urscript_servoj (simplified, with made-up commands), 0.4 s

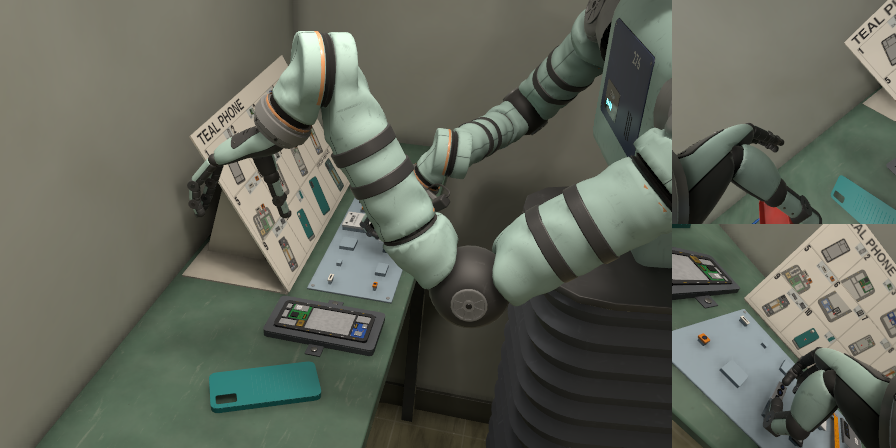R joints 18 40 -49 121 35 -102 102, 373 -169 34, 0 0 -100, 99 -15 0, 11, tips 15 22 91, 15 55 92, 6 36 58. L joints 47 7 4 105 61 -145 67, 535 186 285, 0 0 -100, -100 0 0, 81, tips 13 10 103, 18 -89 104, 3 -90 105. Torso joints 356. Base. Camera 346 899 695, 9 -86 -51, -99 -11 1
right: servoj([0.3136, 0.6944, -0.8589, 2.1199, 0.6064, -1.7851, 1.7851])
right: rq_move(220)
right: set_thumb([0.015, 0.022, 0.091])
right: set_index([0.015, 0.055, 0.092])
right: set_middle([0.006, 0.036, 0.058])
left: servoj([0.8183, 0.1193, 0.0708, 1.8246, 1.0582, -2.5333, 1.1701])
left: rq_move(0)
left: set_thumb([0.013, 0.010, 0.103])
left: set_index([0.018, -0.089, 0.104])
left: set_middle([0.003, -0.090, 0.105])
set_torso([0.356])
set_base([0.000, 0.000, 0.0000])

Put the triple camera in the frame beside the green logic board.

right: servoj([0.4917, 0.4296, -0.8808, 1.8868, 0.6379, -1.8995, 1.8045])
right: rq_move(255)
right: set_thumb([0.015, 0.028, 0.089])
right: set_index([0.016, 0.048, 0.090])
right: set_middle([0.006, 0.036, 0.054])
left: servoj([0.8166, 0.1195, 0.0697, 1.8255, 1.0576, -2.5324, 1.1699])
